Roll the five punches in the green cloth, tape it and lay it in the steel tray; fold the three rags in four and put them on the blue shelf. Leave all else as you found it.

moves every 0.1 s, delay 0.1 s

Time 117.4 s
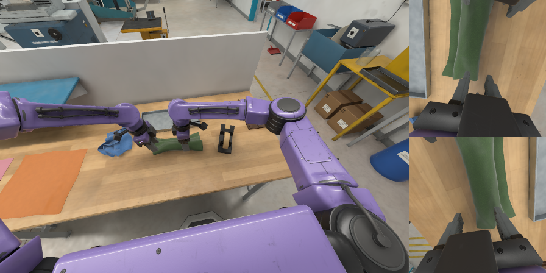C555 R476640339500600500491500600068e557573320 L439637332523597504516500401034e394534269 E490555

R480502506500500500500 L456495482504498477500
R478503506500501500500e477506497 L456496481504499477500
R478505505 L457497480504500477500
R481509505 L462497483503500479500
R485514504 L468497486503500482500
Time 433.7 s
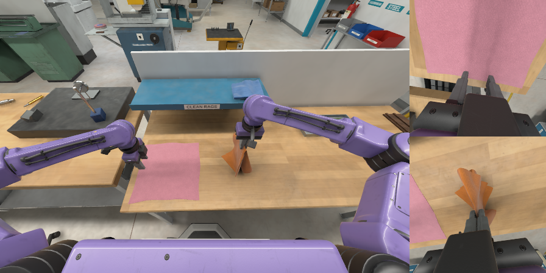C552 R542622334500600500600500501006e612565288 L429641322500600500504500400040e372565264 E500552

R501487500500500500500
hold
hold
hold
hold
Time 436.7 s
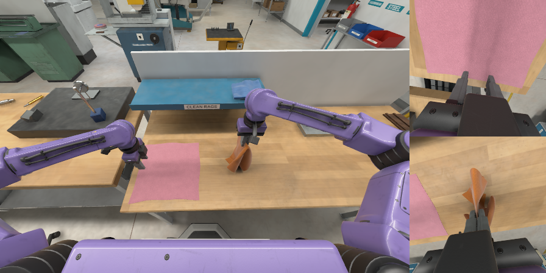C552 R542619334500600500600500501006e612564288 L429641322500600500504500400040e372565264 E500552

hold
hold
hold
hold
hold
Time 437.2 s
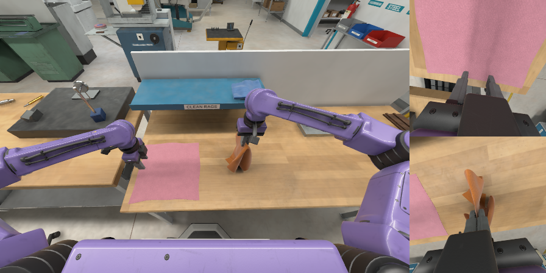C552 R542619334500600500600500501006e612564288 L429641322500600500504500400040e372565264 E500552

hold
hold
hold
hold
hold
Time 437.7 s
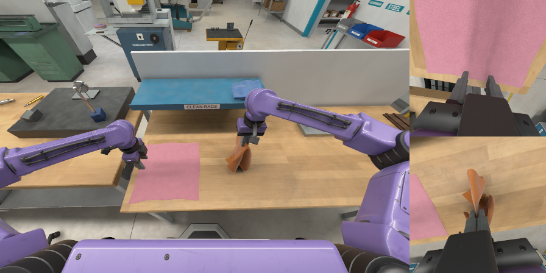C552 R542619334500600500600500501006e612564288 L429641322500600500504500400040e372565264 E500552

hold
hold
hold
hold
hold
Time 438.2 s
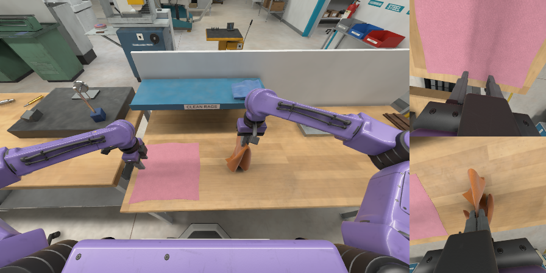C552 R542619334500600500600500501006e612564288 L429641322500600500504500400040e372565264 E500552

hold
hold
hold
hold
hold
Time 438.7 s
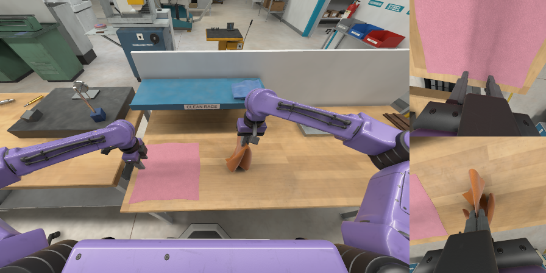C552 R542619334500600500600500501006e612564288 L429641322500600500504500400040e372565264 E500552

hold
hold
hold
hold
hold
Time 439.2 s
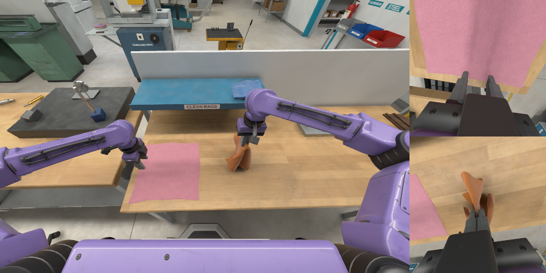C552 R542619334500600500600500501006e612564288 L429641322500600500504500400040e372565264 E500552

hold
hold
hold
hold
hold
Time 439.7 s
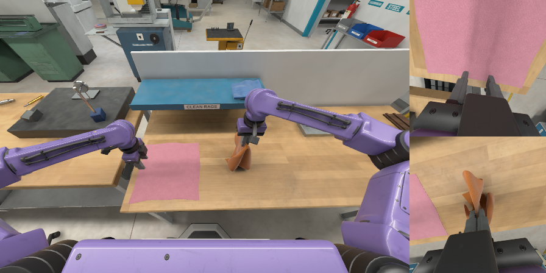C552 R542619334500600500600500501006e612563288 L429641322500600500504500400040e372565264 E500552

hold
hold
hold
hold
hold
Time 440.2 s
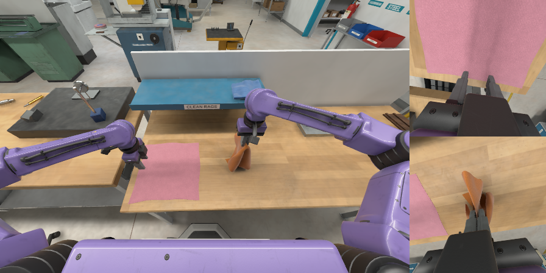C552 R542619334500600500600500501006e612564288 L429641322500600500504500400040e372565264 E500552

hold
hold
hold
R499497500501497501500 L505492501
R498494500501493501500e502504499 L511484502499500499500
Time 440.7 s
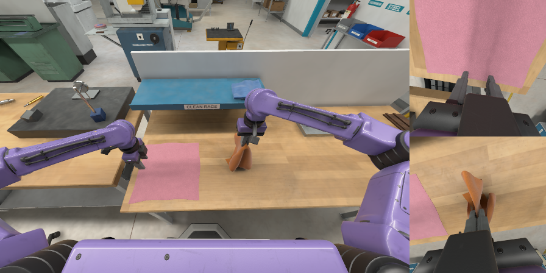C552 R542618334499600500600501501006e612564288 L430641322500600500504500400040e372565265 E500552

R497491500502488502500 L519472504500500498500
R496488500503485503500 L524465505500500497500
R495487500503483503500 L528459505500500496500
R494485501503482504500 L529457505500500495500
R494485501503481504500 L531456506500500495500
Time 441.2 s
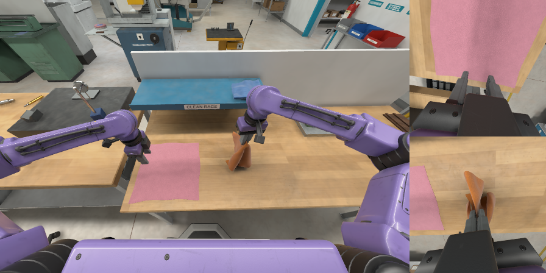C552 R540614334496600503598504520006e613564287 L438628324504600500504500400040e375559268 E500552

R494486501503481504500 L532457506500500495500
R493487501504480504500 L535458507500500496500e515481517
R492489501504480504500 L535461507500500496500
R492491501503480504500e500508501 L532468506500501496500
R493493501503480504500 L527475505500501496500
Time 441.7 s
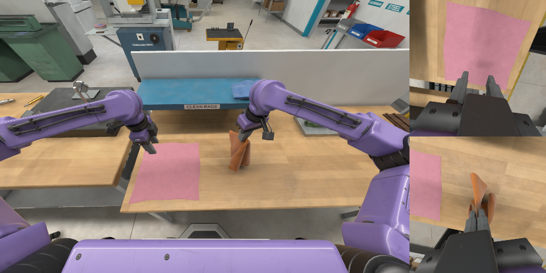C552 R537609334489599506588507548006e613565287 L452611327510600500504500400040e380552274 E500552

R494495501503481504500 L523481504
R494496500503481503500 L521483504500500497500
R494497500503481503500 L521485504500500497500
R494497500503481504500 L521485504500500497500
R494497501503481504500 L522486504500500497500
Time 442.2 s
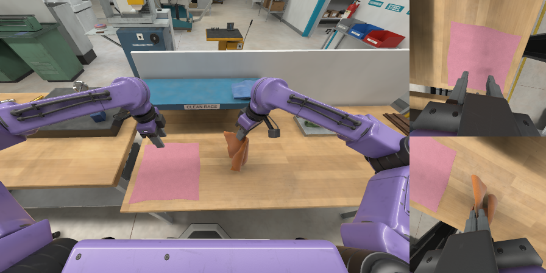C552 R535608335483598507572508569006e614567287 L461605329513599500504500400040e385547279 E500552

R494497501503481504500 L522486504500500497500
R494497500503480504500e499508501 L522487504500500497500
R493498500504480504500e501510500 L522487504500500497500
R493498500504480503500e498510502 L523487504500500497500
R493498501504481503500 L524487505500500497500
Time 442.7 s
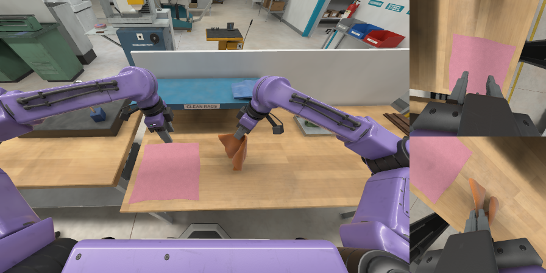C552 R533607335477597506553507584006e614570287 L469600330517599500504499400040e390544282 E500552

R493499500503481503500 L524488505500500497500
R493498501503481504500 L524488505500500496500
R493499500503481504500 L524488504e513497510
R493498500504481504500 L523488504501500497500
R493498500504481503500 L524488504500500497500
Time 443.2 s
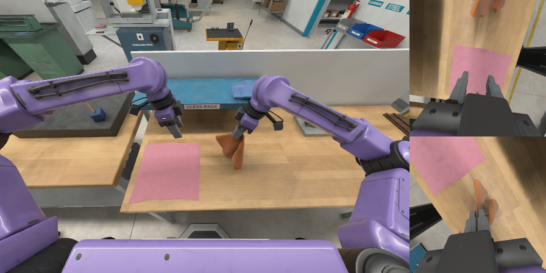C552 R530606335471596504529505595006e613573287 L478595332521598500504499400040e396541286 E500552

R493498500504480503500 L523488504500500497500
R494498500503480503500e497507503 L524487505500500497500
R494498500503481504500e495509504 L523488505500500497500
R495499500503484503500 L520490504500500497500
R496499500502488503500 L515492503
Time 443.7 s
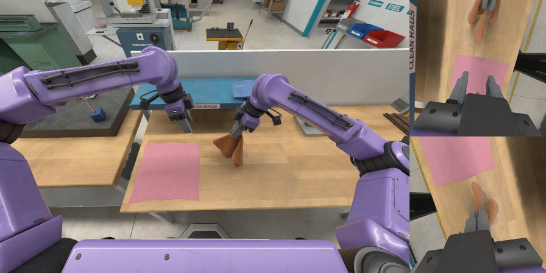C552 R527605335467594500504502600006e612575288 L487590334524597500504499400040e402539290 E500552

R497499500502492501500 L510495501
hold
hold
hold
hold
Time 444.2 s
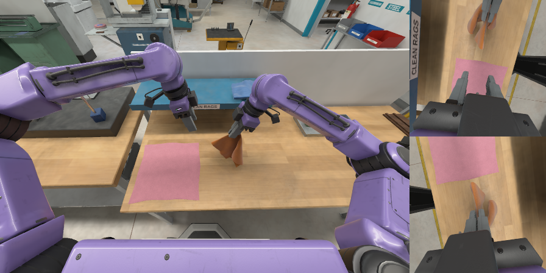C552 R527605335466594499497500600006e612576289 L489589334525597500504499400040e404539290 E500552

hold
R500500499
hold
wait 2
R500500500
hold
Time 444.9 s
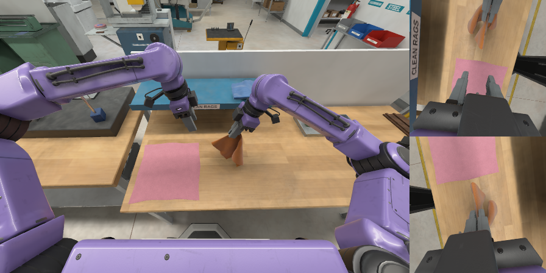C552 R527605335466594499497500600006e612576289 L489589334525597500504499400040e404539290 E500552

hold
hold
hold
hold
hold
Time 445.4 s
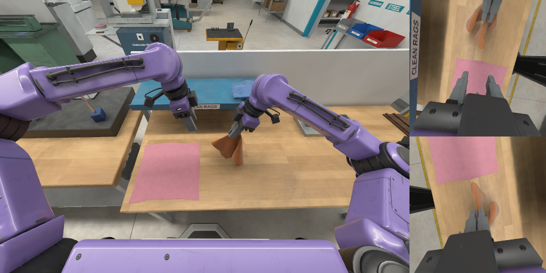C552 R527605335466594499497500600006e612576289 L489589334525597500504499400040e404539290 E500552

hold
hold
hold
hold
hold
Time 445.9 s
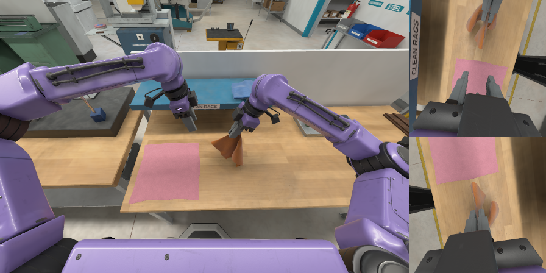C552 R527605335466594499497500600006e612576289 L489589334525597500504499400040e404539290 E500552

hold
hold
hold
hold
hold
hold
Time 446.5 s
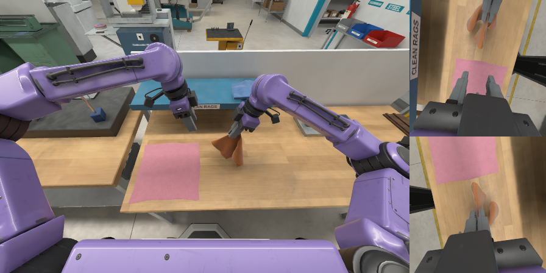C552 R527605335466594499497500600006e612576289 L489589334525597500504499400040e404539290 E500552

hold
hold
hold
hold
hold
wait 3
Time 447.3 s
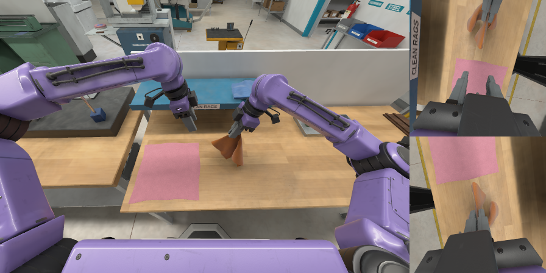C552 R527605335466594499497500600006e612576289 L489589334525597500504499400040e404539290 E500552

hold
hold
hold
hold
hold
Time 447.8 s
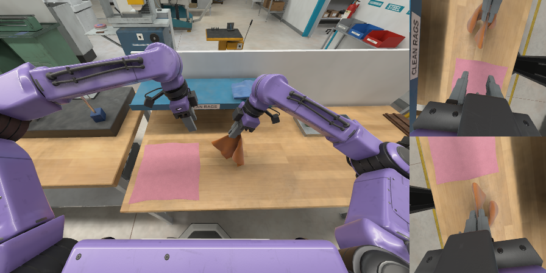C552 R527605335466594499497500600006e612576289 L489589334525597500504499400040e404539290 E500552

hold
hold
hold
hold
hold
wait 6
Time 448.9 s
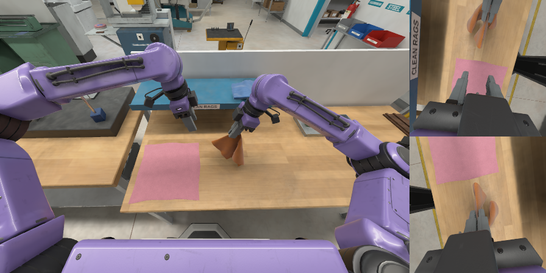C552 R527605335466594499497500600006e612576289 L489589334525597500504499400040e404539290 E500552

hold
hold
hold
hold
hold
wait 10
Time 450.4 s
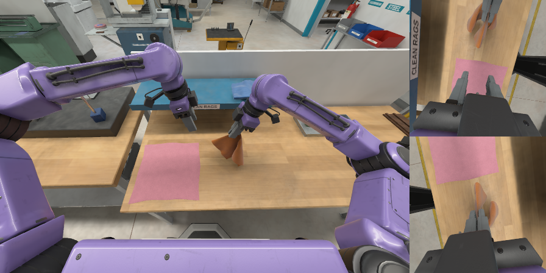C552 R527605335466594499497500600006e612576289 L489589334525597500504499400040e404539290 E500552

hold
hold
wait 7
R501499498499503500500 L496502499
R502498495498507499500 L492504497500500501500
R504497492498512498500 L486507495500500503500
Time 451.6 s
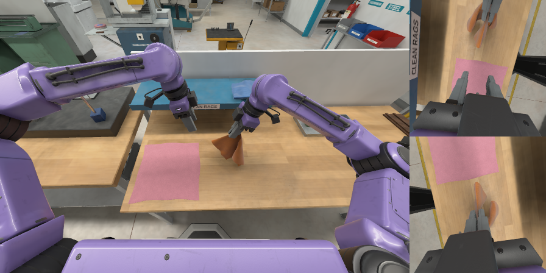C552 R527605335466594499499501600006e612576288 L489590334525597500504499400040e403539290 E500552

R505496489497516497500 L483508493501500504500
R506496487497519496500 L480510491501500505500
R506495486496520496500 L479510491500500505500
R506495486496521496500e506491494 L478511491500500505500e487505493
R506495486496521496500 L478511491500500505500
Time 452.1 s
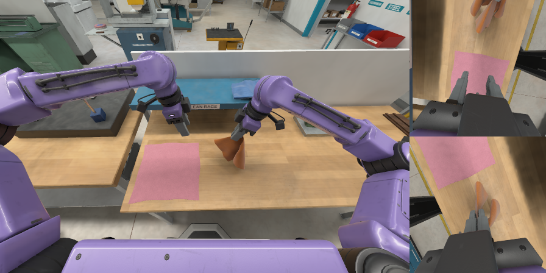C552 R529603329471596503526504596006e615572286 L480594331519598501504500400040e399539287 E500552

R506495486496520496500 L479512491500500505500
R506496487496520496500 L479511491500500505500
R506496486497520496500 L480510491499500505500
R506496486497520496500 L480510491499500505500
R506497486497520496500 L481509492500500505500
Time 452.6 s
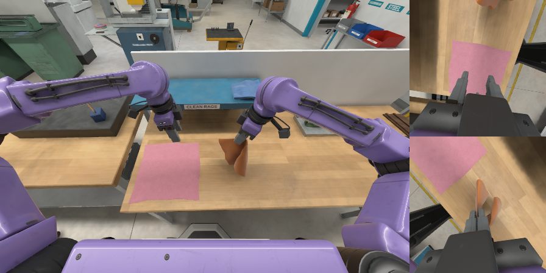C552 R531602325477597506549507587006e617567284 L473598327513599500504500400040e394541284 E500552

R506497487496520496500e504490495 L482509493500501505500
R506497487496521496500e503492496 L483509493500501504500
R506498486496521496500 L484508493500500504500
R507498486496521496500 L485508494500500503500
R507498486496520496500 L486507494500500503500
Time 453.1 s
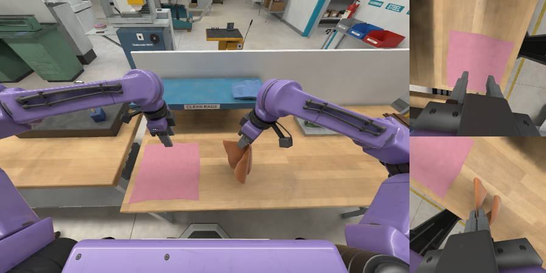C552 R534601319484598507572507569006e618564282 L467601325508600501503500400040e390541281 E500552

R506498486496520496500 L487506495
R506499487496520496500 L488506495500500502500
R506500486496520496500 L489506495500500502500
R506500486496520496500e503493496 L490506496500500502500
R506500486497520496500 L490505496500500502500
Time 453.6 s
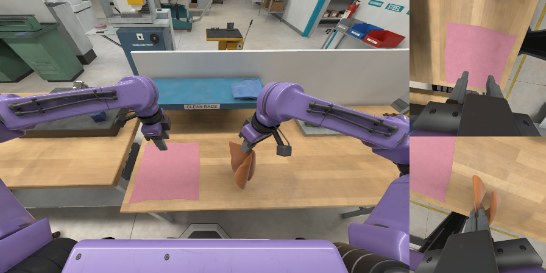C552 R536601314490599505588506547006e618559280 L462604323505600501503500400040e388543279 E500552

R506500486497520496500 L491504496500500502500
R506500487497521496500 L491504496500500502500
R506500487496521496500 L491505496500500503500e495505497
R506501486496521496500 L490505496
R506500486496520497500 L491505496
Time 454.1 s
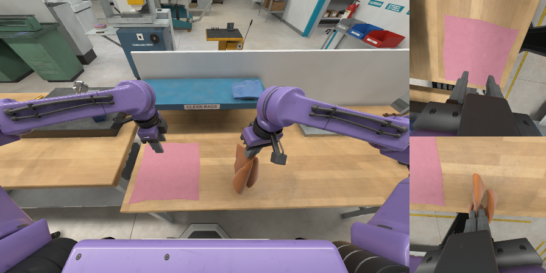C552 R539601309497600502598503521006e619556279 L458606321502600501503501400040e386544277 E500552

R505500488497517497500 L492504497500500502500
R504500491498513498500 L494503497
R503500494498508498500
R502500497499504499500
hold
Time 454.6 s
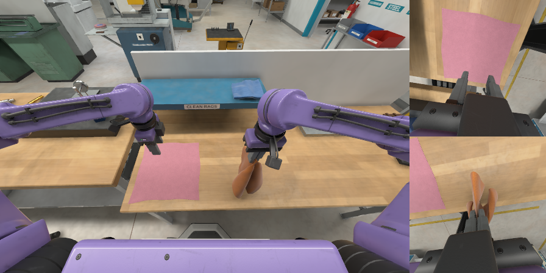C552 R540601305500600500600500504006e619553277 L456607320500600501503501400040e385545276 E500552

R500500500
hold
hold
R500504505
R500509511e498508506
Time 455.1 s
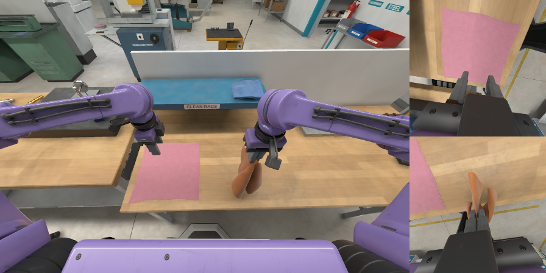C552 R540601306500600500600500503006e619553277 L456607320500600501503501400040e385545276 E500552

R500516520e496511510
R499521526e494514513
R500524530
R500526531
R500526532501500500500
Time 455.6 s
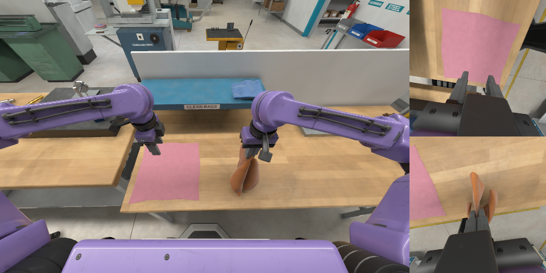C552 R540609315500600499600500503006e617558282 L456607320500600501503501400040e385545276 E500552

R500527532
R500527532
R500528531e492516512
R500527531e490517513
R500528531e489517513
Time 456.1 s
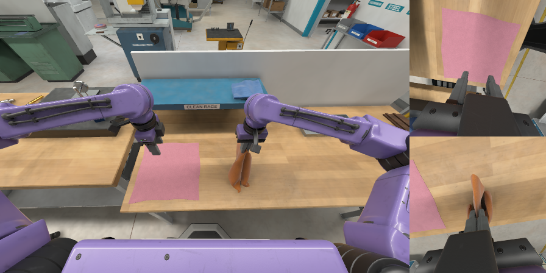C552 R540619327500600499600500503006e613564287 L456607320500600501503501400040e385545276 E500552

R500528531e488516513
R500529530e490516511
R500529530e488516512
R500529529e489517511
R500529529
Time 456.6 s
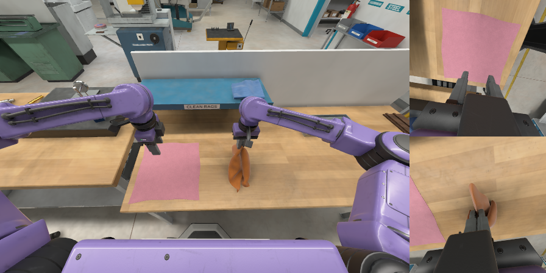C552 R540631339500600499600500503006e609570292 L456607320500600501503501400040e385545276 E500552

R500529529
R500529530
R500530530
R500530530
R500529528
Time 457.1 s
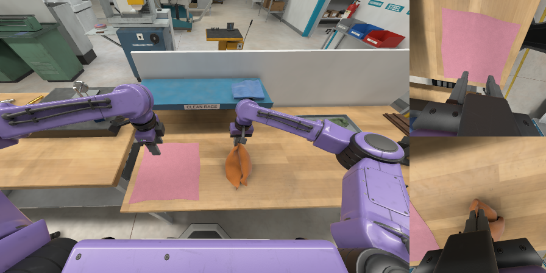C552 R540642351500600499600500503006e602576296 L456607320500600501503501400040e385545276 E500552

R500524524e485515508
R500519519e488513506
R500511512
R500506506
hold
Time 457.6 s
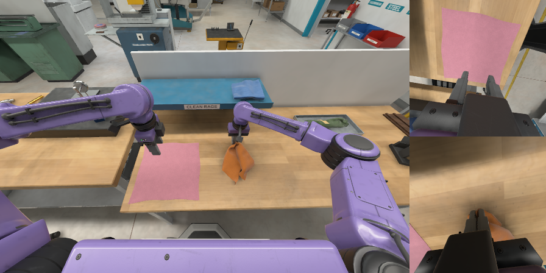C552 R540649358500600500600500503006e598580299 L456607320500600501503501400040e385545276 E500552

hold
hold
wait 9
R500500500500500500524
hold
hold
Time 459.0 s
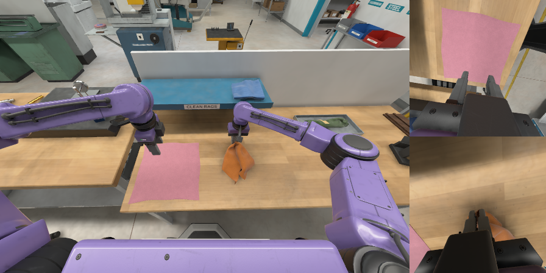C552 R540649358500600500600500503030e598580299 L456607320500600501503501400040e385545276 E500552

hold
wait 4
R500489499 L505503499500500500497
R502478498 L512508498
R506466494500499500500 L523514496500500500497
R510462490500497500500e515483492 L532517494
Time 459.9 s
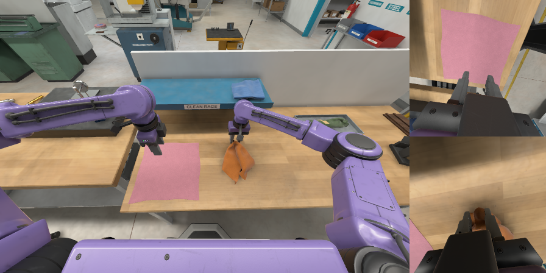C552 R540644357500600500600500504030e599577298 L459609320500600501503501400034e387544278 E500552

R513467487500491500500e519488488 L535517494500500500497
R514477486500484501500e519495487 L535516494
R515486486501479501500e518499487 L535514494
R516491485501476501500e520501485 L535514494e526498522
R518494483501475501500e521502483 L536514494e528500522
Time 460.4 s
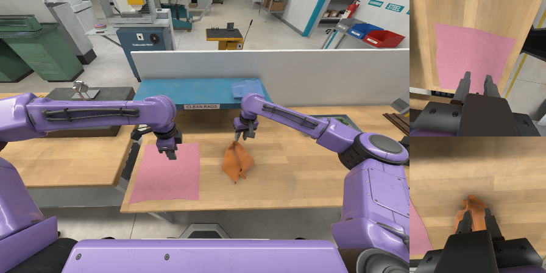C552 R545635352499600501597501523030e607575293 L472615318500600501503501400031e396542287 E500552

R520495482501475501500e522502481 L536514494
R521496481500475501500e521504480 L537513494
R521496481500475501500 L537513493
R520497481501475501500 L537513494
R520497481501475501500 L537514494e534504517
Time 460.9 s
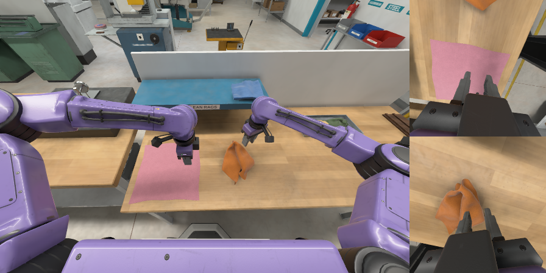C552 R553634345497600502584502554030e615576285 L487621316500600501503501400031e409543295 E500552

R519498480501475501500 L537514494
R519498480501475501500 L537514494499500499500
R517499479501476501500 L537514494
R516501479500476501500 L538516494
R514502478500476501500 L539518494500500500500e539510512
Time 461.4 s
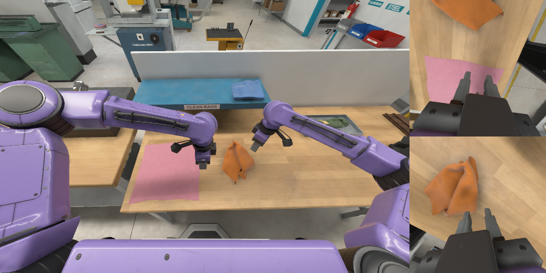C552 R560633337495600502561501579030e622576276 L501626313500600499503499400031e423544301 E500552

R513503478500475501500 L541520495e541512511
R512505478501475501500 L542522495e542515510
R510506477501475501500 L543523495e543516508
R509507476501475501500 L543524495e543517506
R508508476501475501500 L542524495e543518504
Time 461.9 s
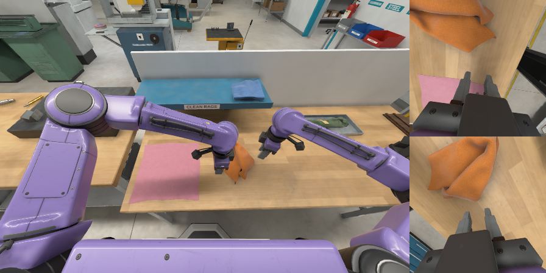C552 R565634328493600501531501595030e627577267 L517634312499600499503499400031e440549305 E500552

R508508476501475501500 L542524495e541520502
R508508477501476501500 L541523495
R506506480500480501500 L535520496
R505505484500484500500 L528516497
R502503490500490500500 L517510498
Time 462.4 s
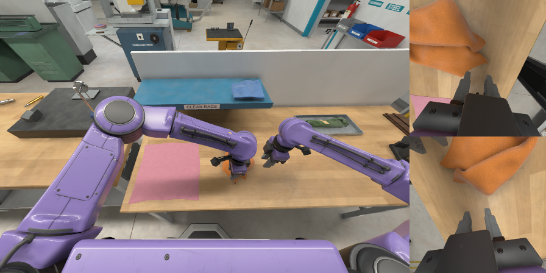C552 R568637320491600500502500600030e630576260 L532643310499600499503499400031e455556305 E500552

hold
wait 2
R500500499
hold
L500501500
L501505499
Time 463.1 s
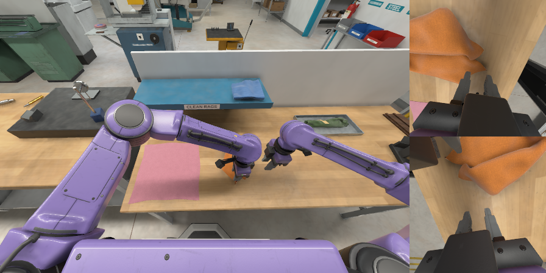C552 R568638319491600500497500600030e631576258 L534644310500600500503500400031e457557305 E500552

L501512499
L502521498
L502527498e506516501
L502526497e506517501
L502521497
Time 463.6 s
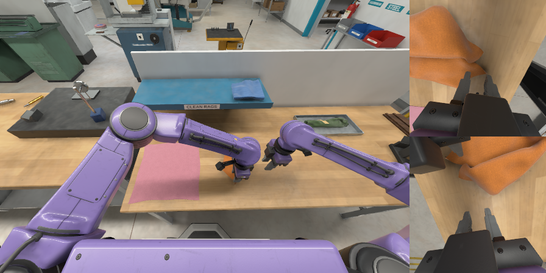C552 R568638319492600500497500600030e631576258 L535652309500600500503500400031e459561305 E500552

L501513498
hold
L500503500500500499497
L500501500
hold
